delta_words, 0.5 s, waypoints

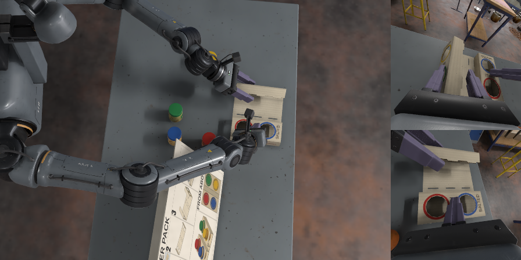R 240 1912 720, 32 74 60, 94 -34 -8, 0. L 219 1905 847, 79 57 -21, -13 -18 -98, 52. Base. Camera 1965, 2 94 35, 100 -2 0

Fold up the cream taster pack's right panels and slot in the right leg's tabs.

R left 3 down 11 tipnear 1 tipleft 1 L left 4 down 14 near 20 tipnear 4 close 1 B500500500
